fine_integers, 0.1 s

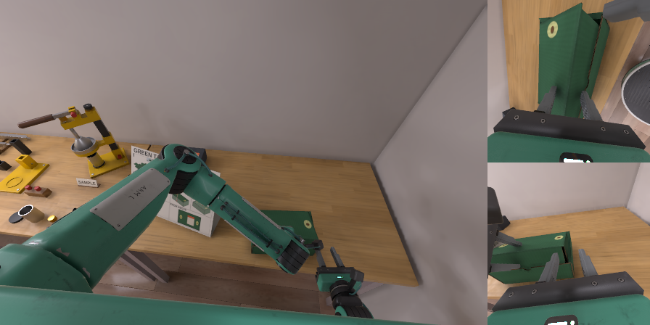R 388 -254 1023, 94 6 -35, 7 -100 2, 40. L 430 -108 1003, 54 -1 -84, -84 0 -54, 48. Base. Camera 132 5 1733, 67 5 -74, 7 -100 0
38827,-25380,102307,-25565,-1108,-17790,4031,43029,-10814,100348,-18941,19056,-5636,4841,0,0,0

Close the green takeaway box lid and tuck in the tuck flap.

38987,-26669,103311,-26391,-2216,-15737,4031,42100,-10540,98297,-19303,19429,-5047,4784,-3,3,1
